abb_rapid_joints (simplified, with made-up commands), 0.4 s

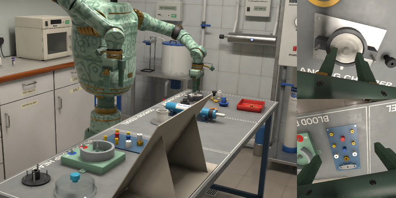R joints 6 121 -29 120 125 -62 33, 308 -479 225, 0 0 -100, 0 100 0, 110. L joints 71 55 -91 101 -133 88 18, 433 292 65, -1 0 -100, -9 -100 0, 38. Torso joints 388. Base. Camera 1057 -1883 601, -38 89 -26, 92 40 3
T_ROB_R: MoveAbsJ [5.9,121.1,-28.5,120.1,125.1,-62.4,32.6], v10, fine, tool0;
T_ROB_R: g_MoveTo 110.0;
T_ROB_L: MoveAbsJ [70.8,55.0,-90.5,101.4,-133.3,87.8,18.1], v10, fine, tool0;
T_ROB_L: g_MoveTo 37.8;
Set_torso [388.0];
Set_base [0.0,0.0,0.0];

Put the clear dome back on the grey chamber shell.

T_ROB_R: MoveAbsJ [5.8,121.1,-28.4,120.0,125.1,-62.4,32.6], v10, fine, tool0;
T_ROB_L: MoveAbsJ [75.7,51.4,-89.3,87.8,-128.1,90.4,5.8], v200, fine, tool0;
T_ROB_L: g_MoveTo 44.4;
Set_base [-0.2,0.1,0.0];
